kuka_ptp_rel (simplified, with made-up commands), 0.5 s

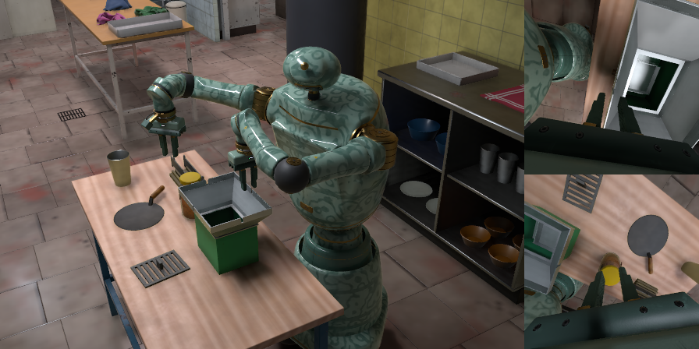R joints 119 64 -84 111 152 -133 69, 472 -315 284, 0 0 -100, 50 -87 0, 26. L joints 109 0 -82 110 136 -119 48, 351 -64 218, 1 1 -100, 98 -22 1, 24. Torso joints 198. Base. Camera 1276 1130 1111, -55 -67 -49, -76 65 -4

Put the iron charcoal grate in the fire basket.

R: PTP_REL {A1 1.12, A2 -11.36, A3 -7.24, A4 -9.23, A5 -8.17, A6 10.26, A7 29.15}
R: GRIP(35.4)
L: PTP_REL {A1 5.20, A2 11.01, A3 4.23, A4 5.20, A5 10.28, A6 -3.72, A7 -2.20}
